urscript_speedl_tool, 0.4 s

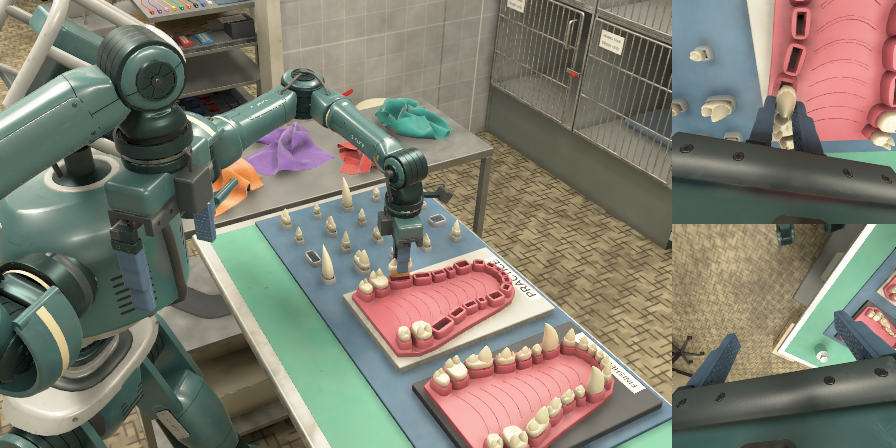R -168 433 565, 0 100 0, 35 0 94, 110. L 114 819 1062, 0 100 0, 18 0 -98, 20. Base. Camera 910, -1 57 82, 100 1 0

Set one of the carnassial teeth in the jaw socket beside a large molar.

speedl(in_tool([0.000, 0.000, 0.000, 0.00, 0.00, 0.00]), a=5) # right
rq_move(0) # right
speedl(in_tool([-0.003, 0.000, 0.013, 0.00, 0.00, 0.00]), a=5) # left
rq_move(254) # left
set_base([0.000, 0.000, 0.000])
